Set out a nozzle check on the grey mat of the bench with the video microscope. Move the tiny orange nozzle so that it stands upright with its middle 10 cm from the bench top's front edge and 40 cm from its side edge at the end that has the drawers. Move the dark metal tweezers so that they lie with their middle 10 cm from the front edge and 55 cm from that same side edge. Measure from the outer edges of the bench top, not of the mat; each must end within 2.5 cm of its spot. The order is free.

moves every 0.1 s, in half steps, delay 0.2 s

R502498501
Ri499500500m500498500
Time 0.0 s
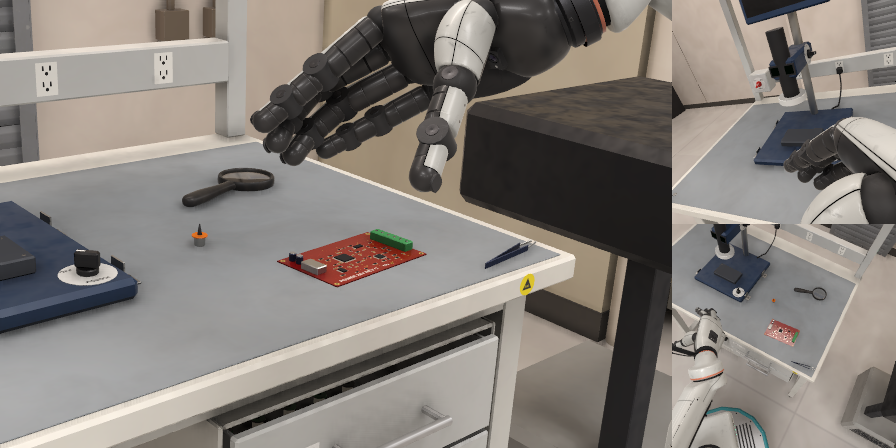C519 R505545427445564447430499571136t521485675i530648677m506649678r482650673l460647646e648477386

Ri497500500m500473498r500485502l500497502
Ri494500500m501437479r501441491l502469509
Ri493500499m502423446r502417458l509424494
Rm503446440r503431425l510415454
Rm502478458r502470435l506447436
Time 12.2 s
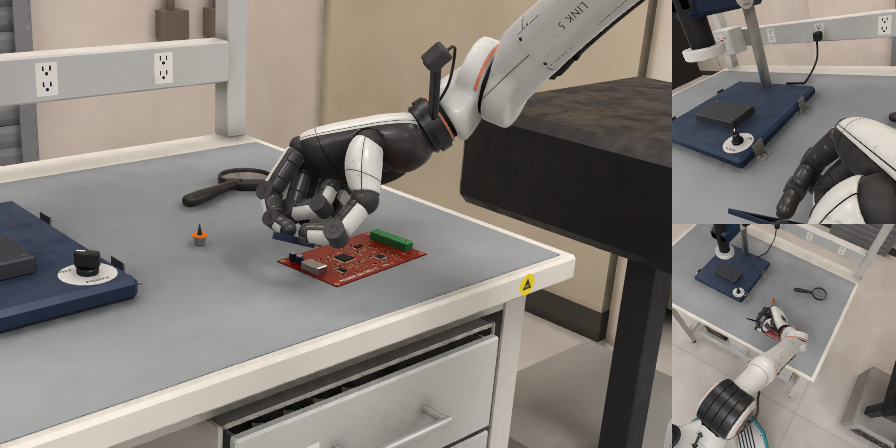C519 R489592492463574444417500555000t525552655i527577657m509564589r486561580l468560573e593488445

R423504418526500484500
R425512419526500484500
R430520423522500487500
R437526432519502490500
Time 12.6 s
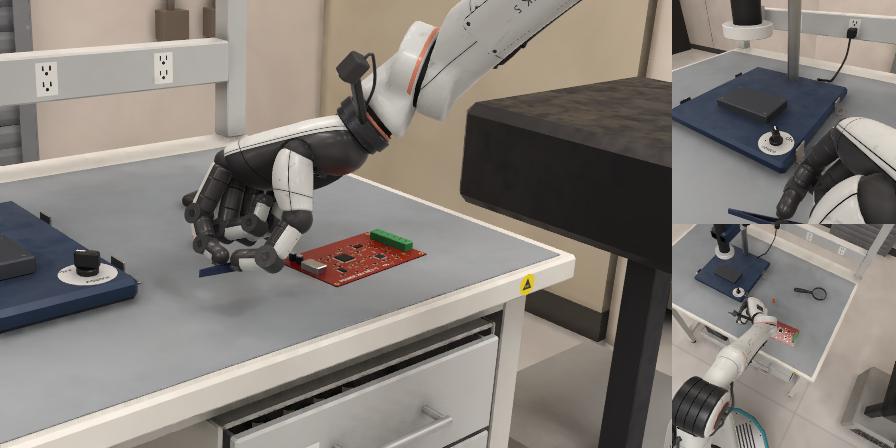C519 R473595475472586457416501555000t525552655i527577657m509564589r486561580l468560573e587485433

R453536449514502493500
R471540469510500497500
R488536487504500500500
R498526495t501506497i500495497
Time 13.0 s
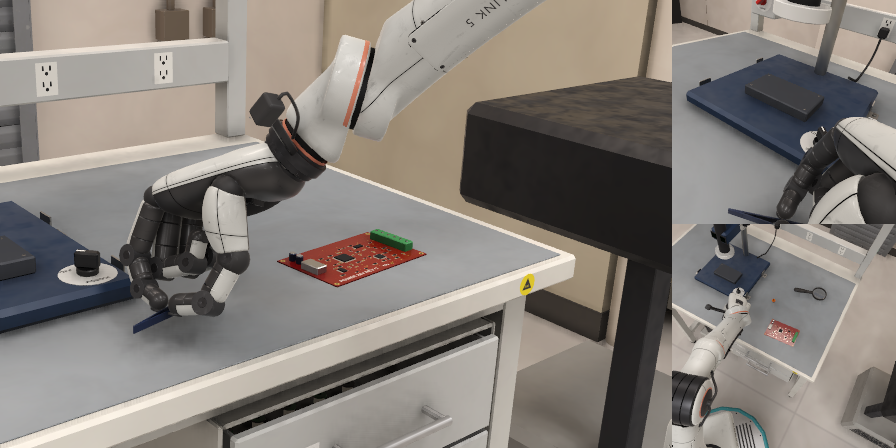C519 R462603464478591466417500555000t525552655i527577657m509564589r486561580l468560573e580487429

R502512501t500502499i500498499
R502502501t500499500i500501500
Rt500499500
Rt500498500i500503500
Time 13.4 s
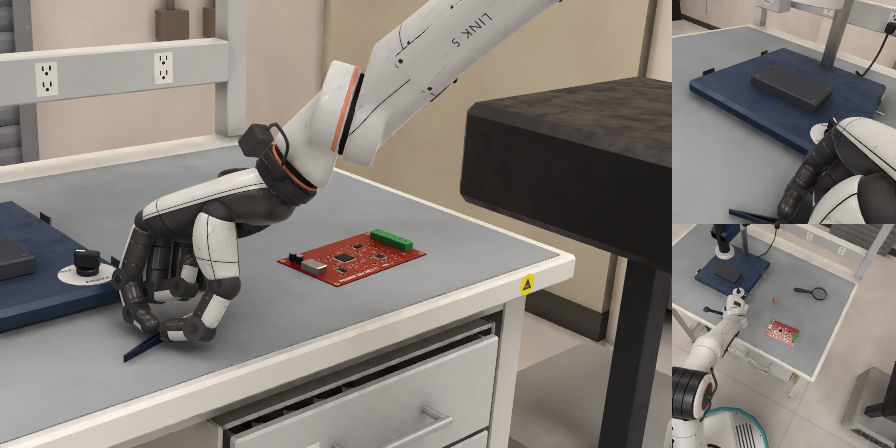C519 R462606463477591466417500555000t525551654i526577657m509564589r486561580l468560573e578488429

Rt500497500i500503500
Rt500493501i499507500m500499502r500499502l500499502
Rt500494500i499508500m500499508r500500505l500500504
Rt500498500m500499508r500497508l501498505
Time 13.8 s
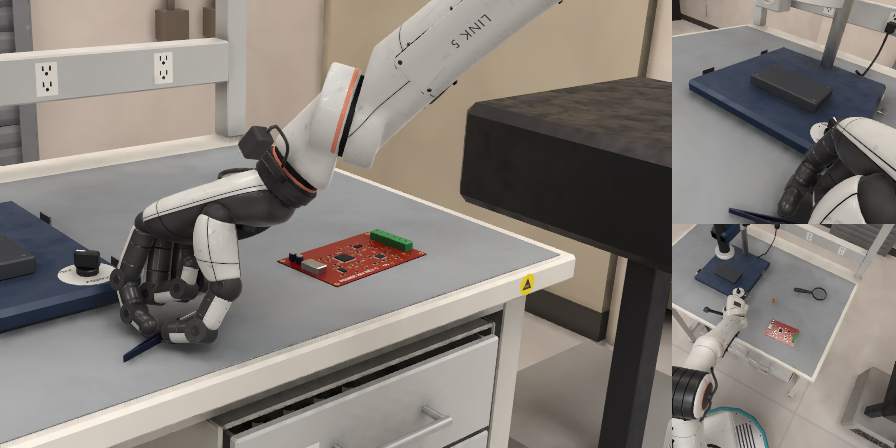C519 R462607463478591466417500555006t524546655i526583657m509564590r486560581l468559574e578488429

Rm499500509r500499505l502497508
Rm499499508l502497505
Rm500499507r500500503l501498504
Rl500500503
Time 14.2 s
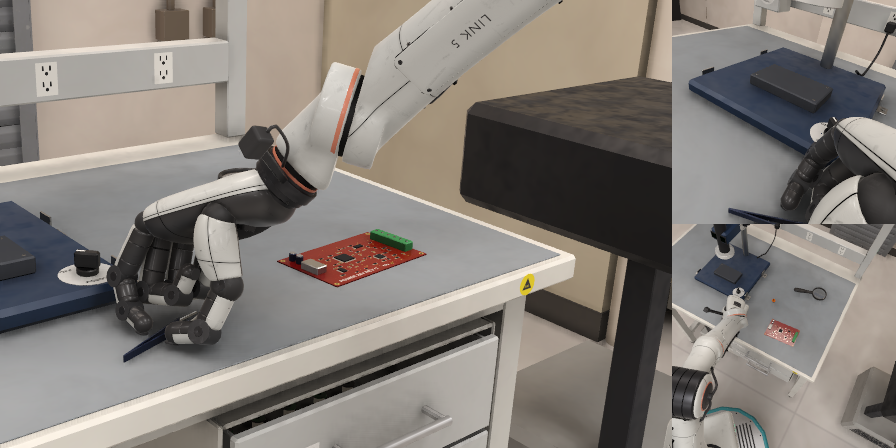C519 R462607463477591466417500555008t524546655i525588657m509562602r486559588l470556581e578488429

Rm500500502r500500503
Rr500500503
Rl501500501
Rr500499502
R502496501t500497500i499502499
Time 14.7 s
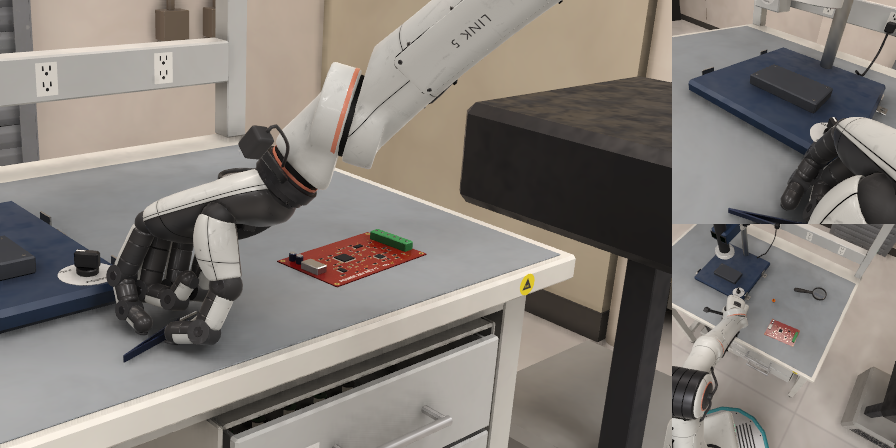C519 R462607463477591466417500555008t524546655i525588657m509562605r486558593l470556585e578488429

R503484503t500494500i499506499r500499501
R506472513499500502500
R512462535493504506500t500496500
R518462559488510508500
R522470580481514514500
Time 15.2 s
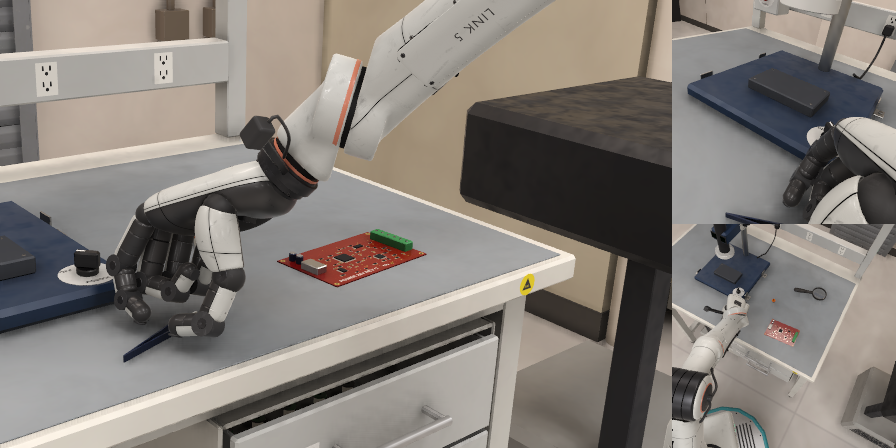C519 R462603465476591466417499556016t524540655i525593656m509562605r486557594l470556585e581487430

R523480589476516518500
R522488591476520518500
R523490589480522518500
R523492595484526518500
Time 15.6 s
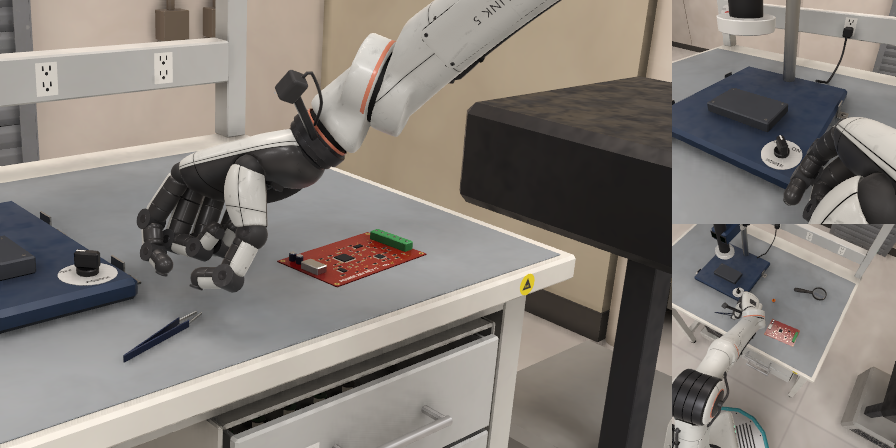C519 R466597482463582456423500564017t524539655i524594656m509562605r486557594l470556585e583489438

R522494597489528513500
R519494598496528505500
R517496597503528499500
R513500598507526494500
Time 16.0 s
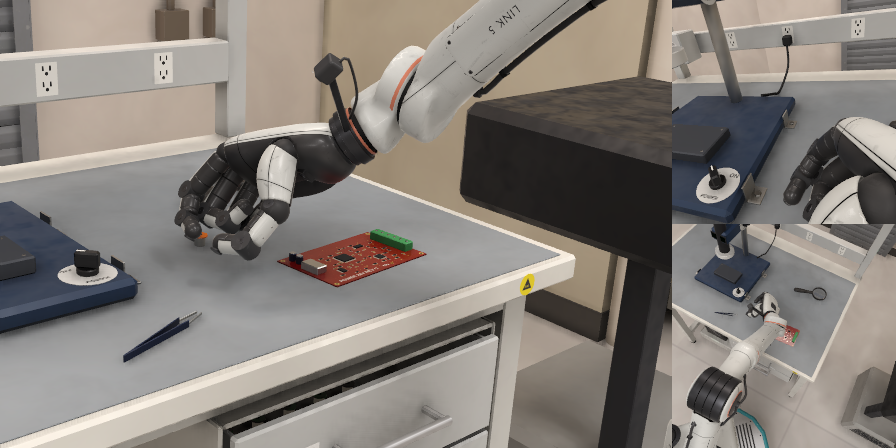C519 R469595503447572456437501577017t524539655i524594656m509562605r486557594l470556585e584493446

R510506594508524490500
R503514581507518492500
R496520565506514496500
R490524535503510497500
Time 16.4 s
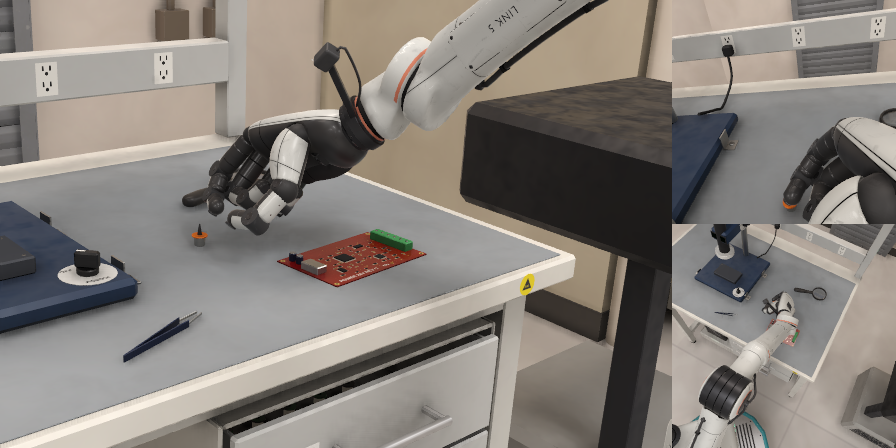C519 R471597527444576468452501588017t524539655i524594656m509562605r486557594l470556585e583497451

R486518507
R491510496
hold
R501498496
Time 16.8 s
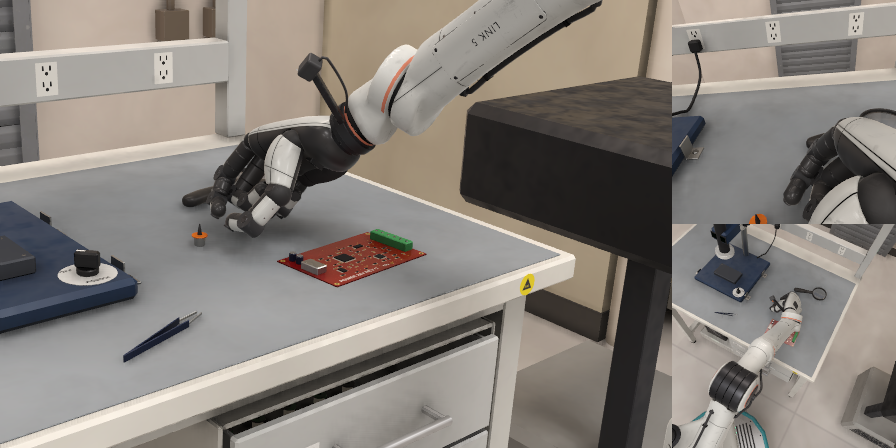C519 R469601532444577471455501589017t524539655i524594656m509562605r486557594l470556585e581501454

hold
hold
hold
R493498495503500499500t500503500
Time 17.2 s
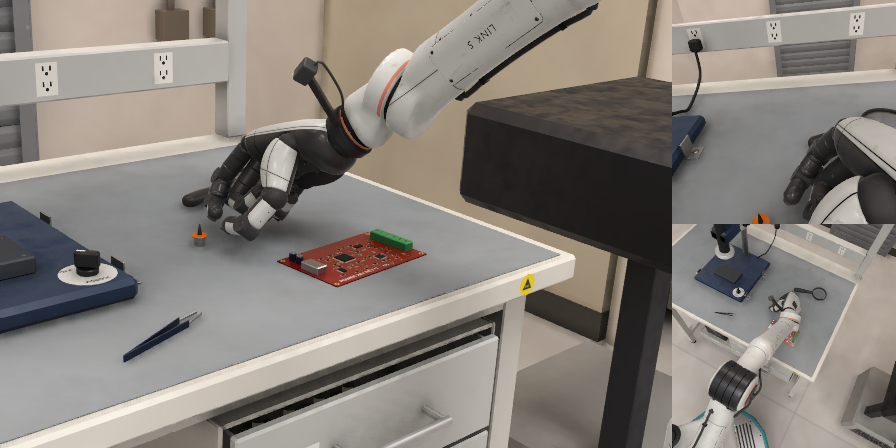C519 R469602532443578472456500590017t524539655i524594656m509562605r486557594l470556585e580501454

R486500492504500495500t500506499i500497499m500500499r500500499l500500499
R478504489504500491500t500503500i500498500m500500501r499500500l500499500
R478508489504500491500t500501500i500499500m500500501l500499500
R480512490506500491500t500501499i500498499m500500498r500500498l500500498
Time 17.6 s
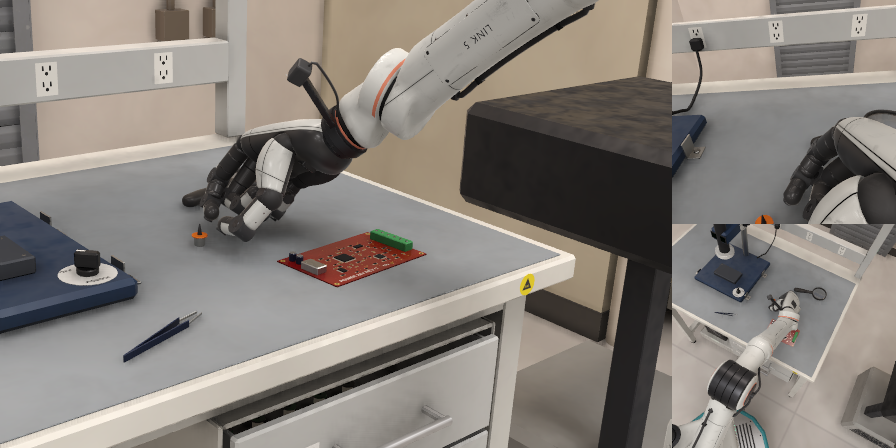C519 R466602531445579473456500590013t524543654i525593656m509562605r486557593l470556584e579502453

R483512489t500504498i500496498m500499495r500500496l501501496
R488510491503500497500t501505498i501495498r500500496
R498508495t500497501i500501501m500500503r500500503l500500502
R499504497m500500503r500500503l500500503
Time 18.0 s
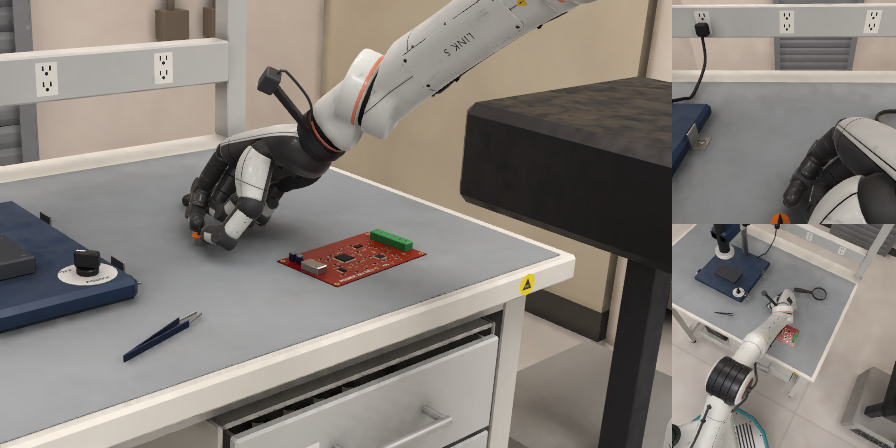C519 R462605529450583475456500590008t524546653i525590655m509561602r486557590l470556582e576504452

Rm500501503r500500503
Rm500501501r500500501
R503496497t500504500i500498500
Rt500507500i500496500
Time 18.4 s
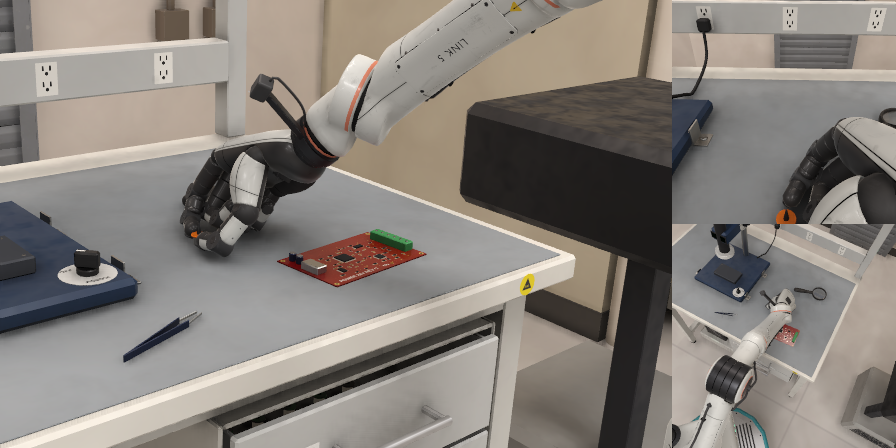C519 R462607529450583476456500590013t524542654i525592656m509561605r486557593l470556584e575504453

Rt500505500
Ri500496500
Rt500501500i501496500
Ri501496500
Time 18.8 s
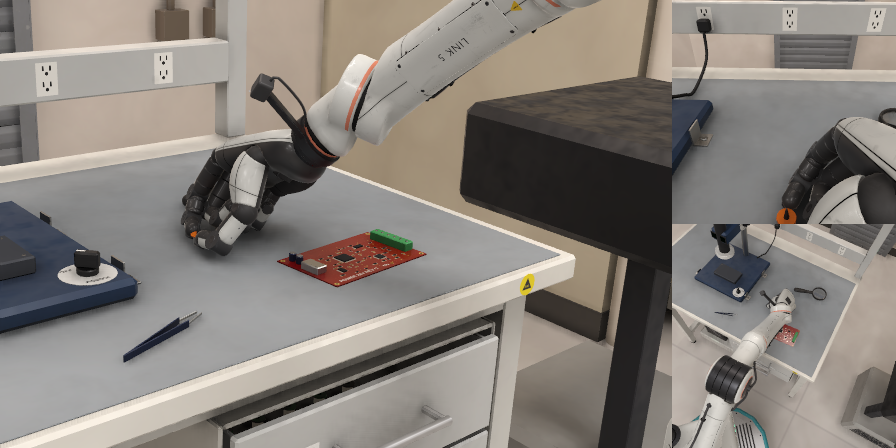C519 R462606529450583476456500590006t524548654i525588656m509562605r486557593l470556584e575504452

Rt500502500i501495500
Rt500499500i500499500
Rt500501499i500498499m500500498r500500498l501500499
Rt500504498i500497498m500500495r500500496l501500496
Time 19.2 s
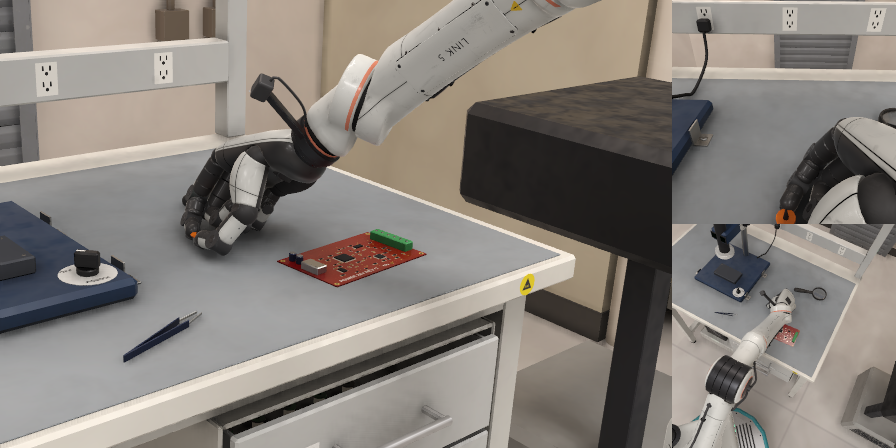C519 R462606529450583476456500590004t524548654i526585657m509562605r486557593l470556584e575504452

Ri500496498r500500496
R501490498t501506498i501495498m500500495r500500496l501501496
R501482498m500500496r500500496l501501496
R501472498i501495498m500500496r500501496
R503470497m500500496r500501496l500501497
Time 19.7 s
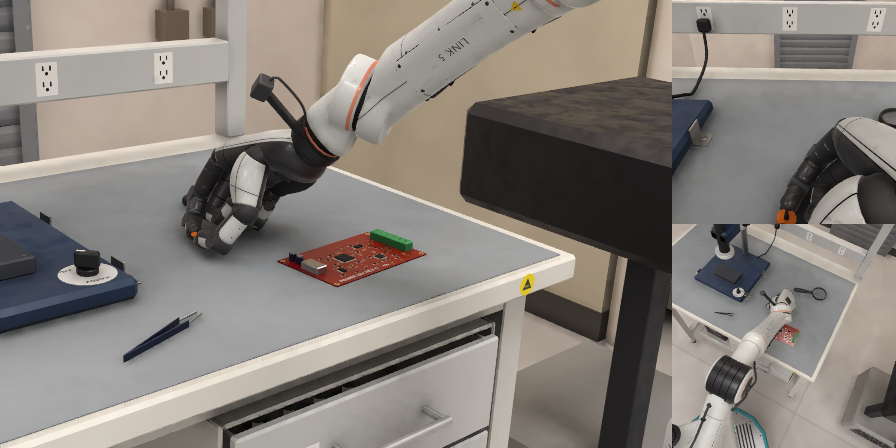C519 R462605529450583476456500590002t524549654i526584656m509562599r486557588l470557579e575504452

R503478497m500500496r500501496l500501497
Rm500500496r500501496l500501497
R501498498m500500496r499501497l500501497
hold
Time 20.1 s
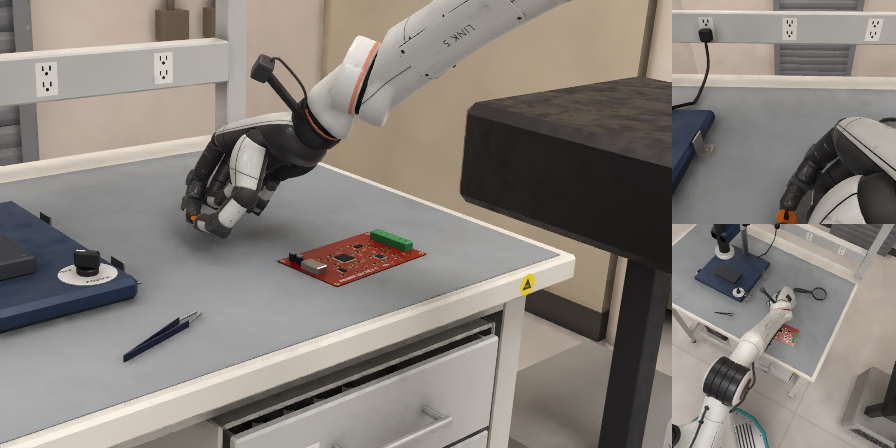C519 R462601529450583476456500590002t525549654i526584656m509562593r486558582l470558575e576502451

Rm500502498r499502498l500501498
R503496497
R509492488499504502500
R518488477497508501500
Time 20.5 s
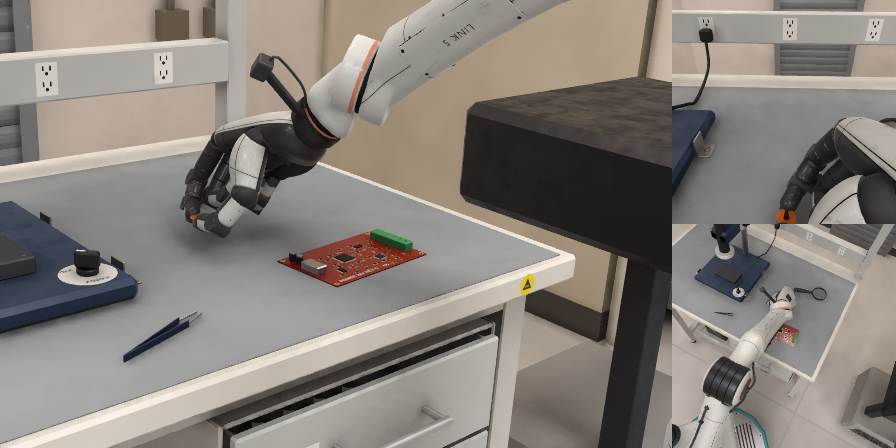C519 R462601529450583476456500590003t525549654i526584656m509564590r486560580l469559572e576502451

R528486462497512501500
R538486448497518501500
R549488431497524501500
R556492419496530500500
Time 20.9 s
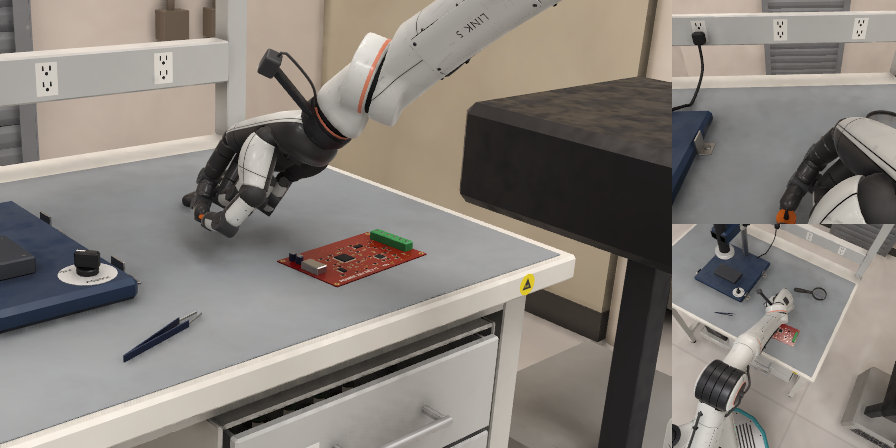C519 R468598520446582480467501594003t525549654i526584656m509564590r486560580l469559572e580494444

R557500421498528499500
R552506428500524500500
R551512432500522500500
R553516426502522501500
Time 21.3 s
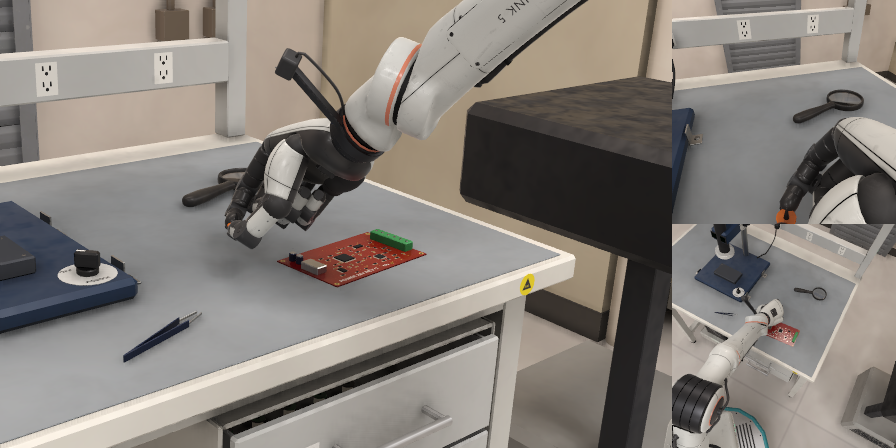C519 R477597507443581490485502599003t525549654i526584656m509564590r486560580l469559572e588484431

R555520425503522499500
R548528433501518496500
R534534453500512494500
R517534474500508496500
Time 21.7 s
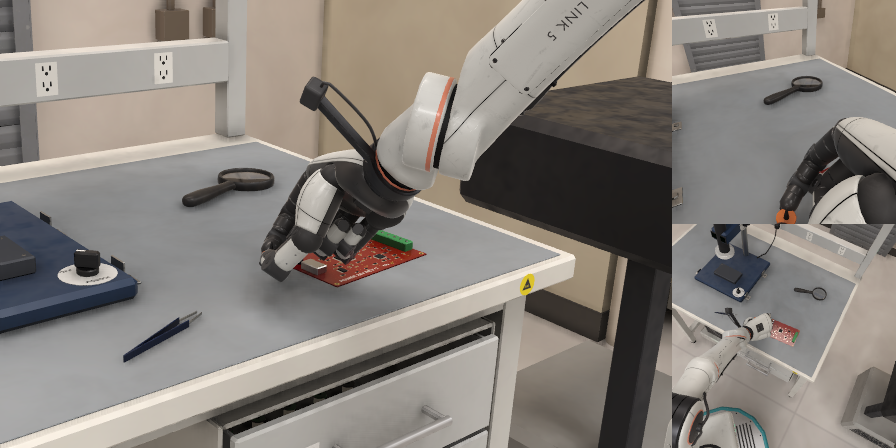C519 R489601491442581502503500600003t525549654i526584656m509564590r486560580l469559572e592479421

R507528488500506496500t500504499i500496498r500501499
R503514497t500501500i500499500r500501500
Rt500499500i500501500r500499500
Rt500499500i500501500r500499500
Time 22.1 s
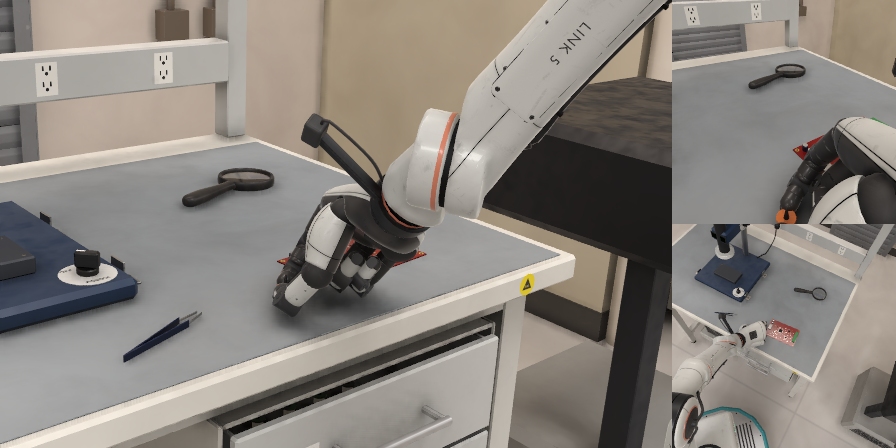C519 R490606489444583504507500600004t524549654i525584656m509564590r486560579l469559572e590480421

Rt500498500i500502500
Rt500497500i500502500
Rt500495500i499505500m500499502r500500502l500499502
Rm500499508r500499505l500499504
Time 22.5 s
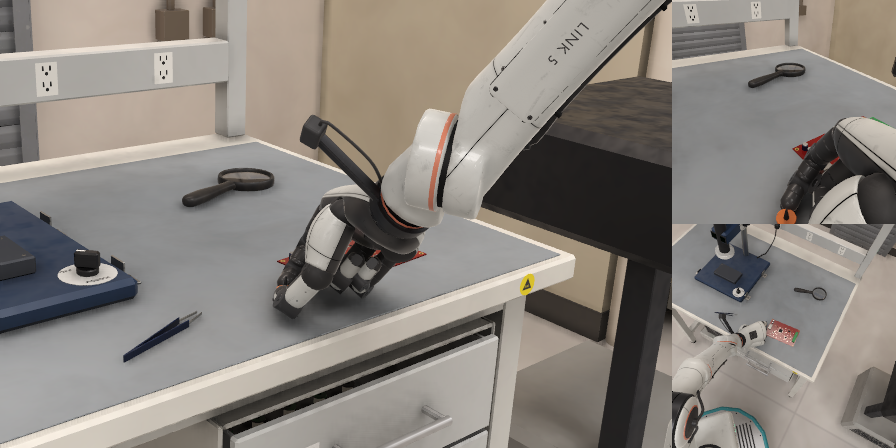C519 R490606489444583504506500600007t524547654i525587657m509564590r486559580l469559572e590480421

Rm500497510l501496506
Rm500499510r500498509l501498507
Rt500499500m500500507r500499507l501499503
Rm500500503r500499506l501500502
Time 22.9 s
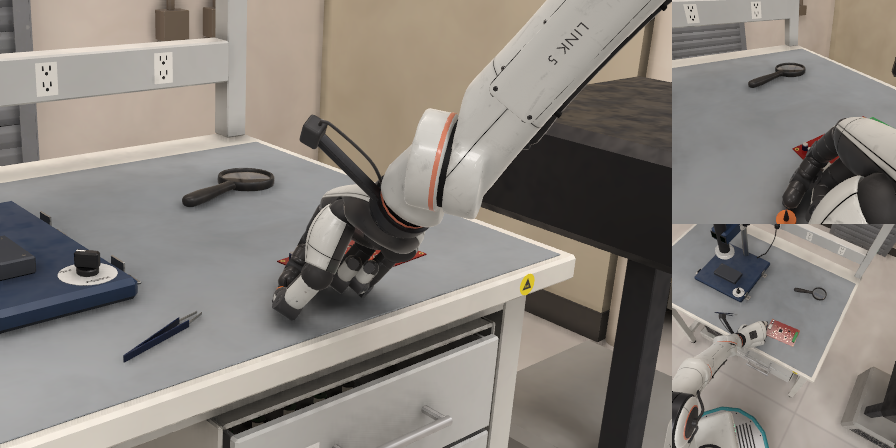C519 R490606489444583504506500600012t524543654i524591657m509561600r486558586l469556578e590480421

Rm500500503r500500503l501500502
Rr500500503
Rl500500503
hold
Rl500500502
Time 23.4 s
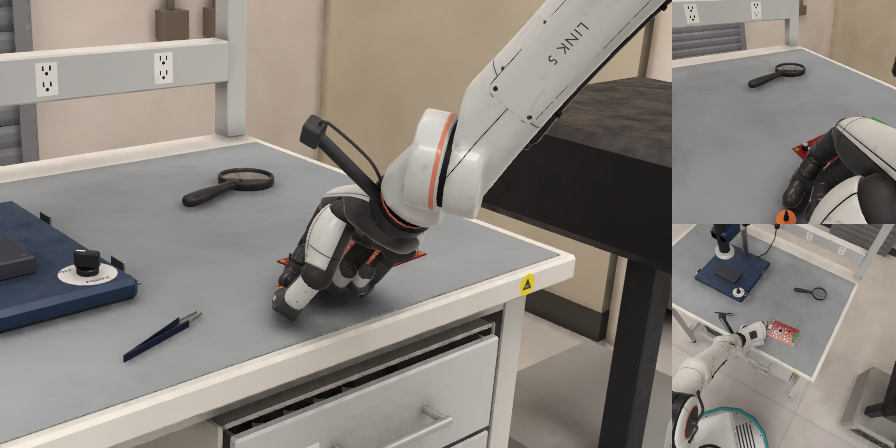C519 R490606489444583504506500600013t524542654i524591657m509561605r486557594l470556583e590480421

hold
hold
R502500501
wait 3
R505486498t499495501i499506500
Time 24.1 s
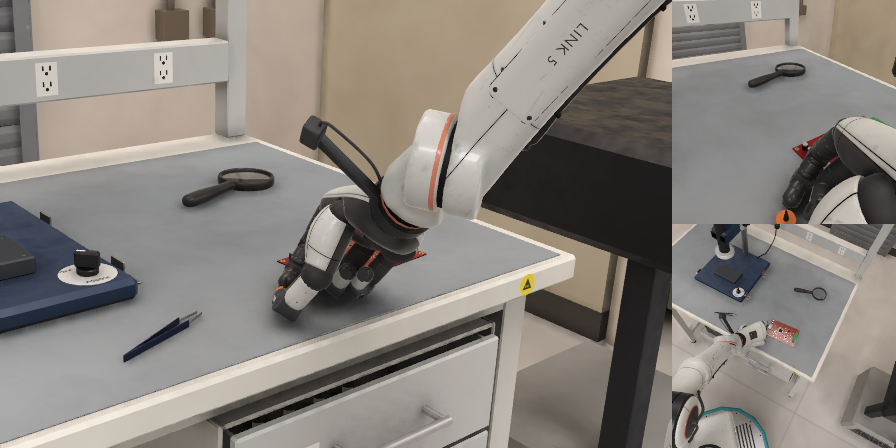C519 R490606490444583504506500600013t524542654i524591657m509561605r486557594l469556584e590480421

R512470498499500502500t500497501i500503500
R522452498500500506500t499493500i499507499
R533444498501500513500t498490506i498509506
R542446497503500520500t495487514i497515516
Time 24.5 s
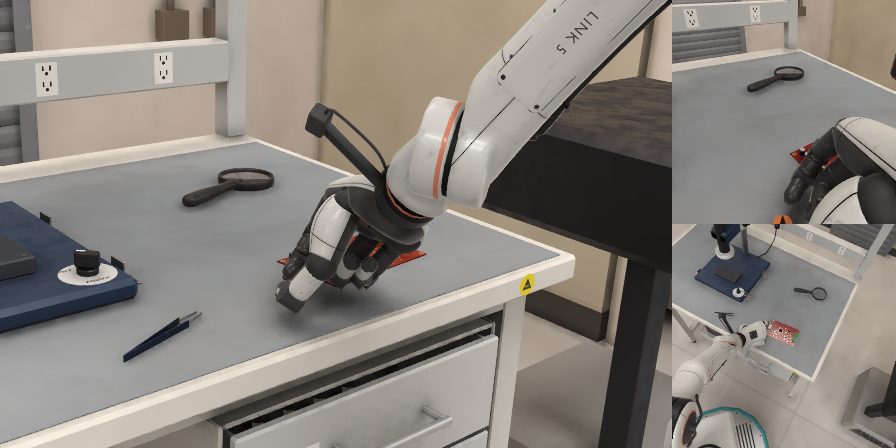C519 R492601489442582504506500600019t524538655i524596657m509561605r486557594l469556584e595477418

R548452498501500524500t498485519i498512519
R551456496501500524500t501485514i500516513
R549458496502498522500t502482508i501512505
R541464495500498517500t501487502i500513501
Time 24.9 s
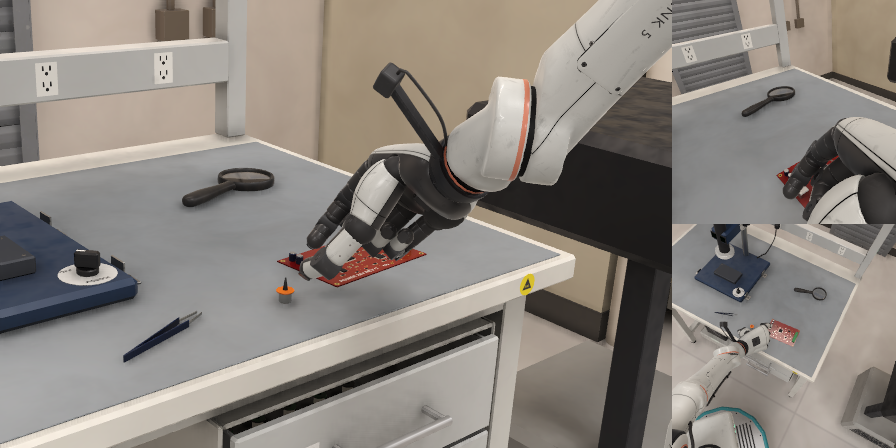C519 R502589489430571505507500600048t521519674i521615677m509561605r486557594l469556584e608473413

R531472497499500513500t503492500
R518482498
R507494498499500502500t499499500
hold
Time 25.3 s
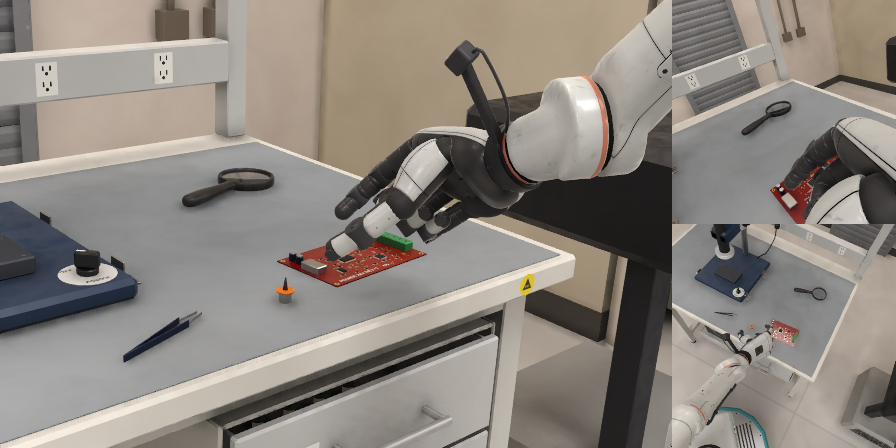C519 R508583488424564505506500600067t524506676i521627678m509561605r486557594l469556584e616472408

hold
Rt499500500
hold
hold
